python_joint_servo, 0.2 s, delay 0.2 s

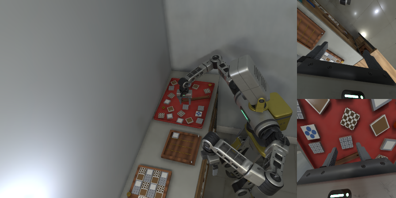R joints 67 89 -77 109 -93 81 -46, 347 -440 61, 0 0 -100, 91 -40 0, 59. L joints 120 50 -92 103 -66 105 -125, 401 221 298, 0 0 -100, 0 100 0, 110. Torso joints 407. Base. Camera 649 830 1466, -2 -71 -71, -97 19 -16
right.servo_j([1.171, 1.558, -1.341, 1.905, -1.631, 1.409, -0.804])
right.gripper.move(0.059)
left.servo_j([2.087, 0.874, -1.610, 1.790, -1.161, 1.840, -2.175])
left.gripper.move(0.110)
torso.move(0.407)
base.move(0.000, 0.000, 0.000)

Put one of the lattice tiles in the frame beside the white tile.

right.servo_j([1.158, 1.554, -1.351, 1.901, -1.640, 1.391, -0.801])
